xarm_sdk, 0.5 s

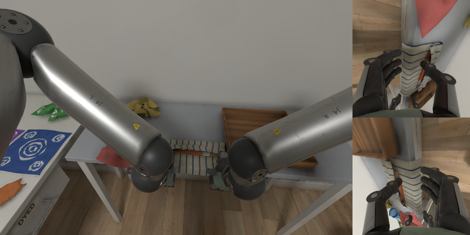R 478 -109 29, 61 5 -79, -80 5 -60, 40, tips 0 -29 145, 23 28 147, 0 28 147, -23 28 147. L 477 70 26, 60 -6 -79, 80 4 60, 40, tips 0 29 145, 23 -28 147, 0 -29 147, -23 -28 147. Base. Camera 138 8 550, 75 7 -65, 9 -100 0
right.set_servo_cartesian([477.9, -108.8, 28.5, -142.8, 4.3, -90.6])
right.set_gripper_position(269)
right.move_thumb(0.0, -29.2, 144.9)
right.move_index(23.0, 28.4, 146.9)
right.move_middle(0.0, 28.4, 146.7)
right.move_ring(-23.0, 28.4, 146.5)
left.set_servo_cartesian([477.3, 69.9, 25.7, 142.8, 4.3, 89.6])
left.set_gripper_position(271)
left.move_thumb(0.0, 29.4, 145.1)
left.move_index(23.0, -28.4, 146.9)
left.move_middle(0.0, -28.5, 146.8)
left.move_ring(-23.0, -28.3, 146.7)
base.move(0.0, 0.0, 0.0)

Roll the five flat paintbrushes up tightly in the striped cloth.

right.set_servo_cartesian([475.4, -110.2, -2.4, -135.0, 4.3, -90.4])
right.set_gripper_position(272)
right.move_thumb(0.0, -29.5, 144.6)
right.move_index(23.0, 28.3, 146.9)
right.move_middle(0.0, 28.9, 147.1)
right.move_ring(-23.0, 28.1, 146.5)
left.set_servo_cartesian([474.4, 71.3, -4.9, 135.0, 4.3, 89.5])
left.set_gripper_position(272)
left.move_thumb(0.0, 29.2, 145.2)
left.move_index(23.0, -29.1, 146.9)
left.move_middle(0.0, -28.6, 146.8)
left.move_ring(-23.0, -27.8, 147.0)
base.move(-0.1, 0.0, 0.0)
